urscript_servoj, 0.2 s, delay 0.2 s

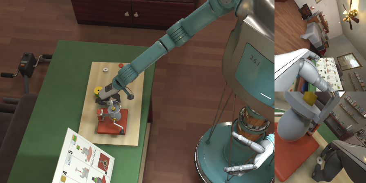R joints 20 31 -13 63 9 -47 43, 501 -463 808, 0 0 -100, 83 -56 0, 18, tips 17 24 106, 17 70 108, 6 43 74. L joints -29 3 -11 133 19 -17 91, 379 114 1091, 63 -76 17, -76 -54 37, 96, tips 15 12 123, 21 -106 124, 4 -106 125. Torso joints 431. Camera 854 301 2159, -31 -45 -84, -78 63 -6
servoj([0.3433, 0.5340, -0.2342, 1.1019, 0.1584, -0.8200, 0.7477]) # right
rq_move(207) # right
set_thumb([0.017, 0.024, 0.106]) # right
set_index([0.017, 0.070, 0.108]) # right
set_middle([0.006, 0.043, 0.074]) # right
servoj([-0.5138, 0.0493, -0.1870, 2.3149, 0.3369, -0.2911, 1.5871]) # left
rq_move(0) # left
set_thumb([0.015, 0.012, 0.123]) # left
set_index([0.021, -0.106, 0.124]) # left
set_middle([0.004, -0.106, 0.125]) # left
set_torso([0.431])

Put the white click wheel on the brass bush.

servoj([0.3450, 0.5317, -0.2347, 1.0949, 0.1571, -0.8143, 0.7480]) # right
rq_move(223) # right
set_thumb([0.018, 0.029, 0.106]) # right
set_index([0.018, 0.066, 0.107]) # right
set_middle([0.006, 0.044, 0.074]) # right
